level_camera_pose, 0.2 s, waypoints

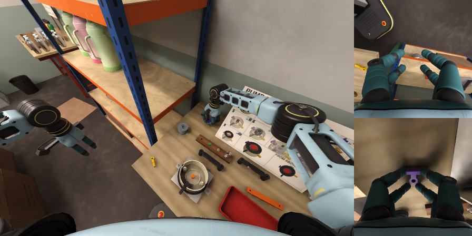R 197 582 455, -2 100 -2, 59 0 -80, 24, tips 19 -19 131, 19 21 131, -19 13 129, -19 -13 129. L -386 472 226, 0 100 0, -87 0 48, 32, tips 19 24 131, 19 -24 131, -19 -24 131, -19 24 131. Base. Camera 597, 0 77 63, 100 0 0
R549645364498600498559500420024t500500500i500500500m500500500r500500500 L403618306500600500413500548032t500500500i500500500m500500500r500500500 B500500500

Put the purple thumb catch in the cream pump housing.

R547638361498600498567500426009t500505499i500493498 L404618307500600500412500548032
